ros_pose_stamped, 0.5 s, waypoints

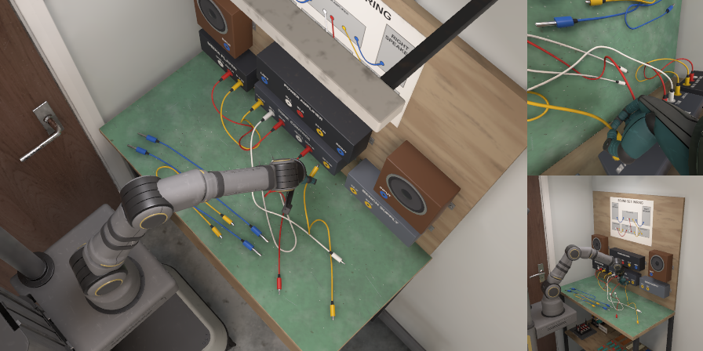R 586 -143 118, 58 -45 -68, 5 85 -53, 0, tips 14 30 91, 16 42 92, 6 38 52. Base. Camera 86 -510 1593, 26 28 -92, 73 -68 0
pose: {position: {x: 0.5857, y: -0.1428, z: 0.1179}, orientation: {x: -0.060, y: 0.914, z: -0.269, w: 0.299}}
gripper: {position: 0.0000}
thumb: {thumb_x: 0.0141, thumb_y: 0.0299, thumb_z: 0.0907}
index: {index_x: 0.0159, index_y: 0.0425, index_z: 0.0921}
middle: {middle_x: 0.0058, middle_y: 0.0378, middle_z: 0.0520}
base: {forward: 0.0000, left: 0.0000, turn_left: 0.000}

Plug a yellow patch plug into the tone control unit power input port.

pose: {position: {x: 0.5880, y: -0.1436, z: 0.1169}, orientation: {x: -0.029, y: 0.949, z: -0.226, w: 0.220}}
thumb: {thumb_x: 0.0155, thumb_y: 0.0398, thumb_z: 0.0858}
index: {index_x: 0.0181, index_y: 0.0328, index_z: 0.0853}
middle: {middle_x: 0.0058, middle_y: 0.0378, middle_z: 0.0519}
base: {forward: 0.0000, left: 0.0002, turn_left: 0.000}
